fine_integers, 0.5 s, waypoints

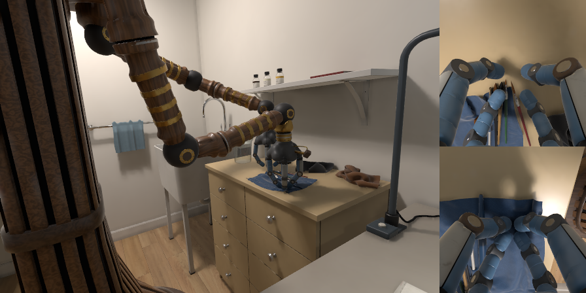R 628 -168 165, 0 0 -100, -71 71 0, 12, tips 0 -16 179, 16 0 179, 0 15 179, -16 0 179. L 755 63 184, 7 4 -100, 71 70 8, 40, tips 0 30 179, 30 0 179, 0 -30 179, -30 0 179. Base. Camera 0 -781 494, 48 86 -18, 86 -50 -7
62836,-16753,16537,-11984,29026,63,1193,0,-1613,17867,1611,26,17853,-3,1539,17854,-1580,-8,17875,75503,6268,18445,11917,28566,1035,3992,0,2987,17878,2978,0,17877,-25,-2965,17899,-2961,-43,17862,0,0,0

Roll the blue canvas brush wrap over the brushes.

62811,-16811,16355,-11989,29041,71,1426,0,-1776,18054,1613,59,17891,12,1573,17926,-1633,18,17900,75160,6068,17161,11929,28584,1027,3993,0,2940,17846,3015,0,17892,-25,-2985,17882,-2998,-41,17877,18,-11,-1
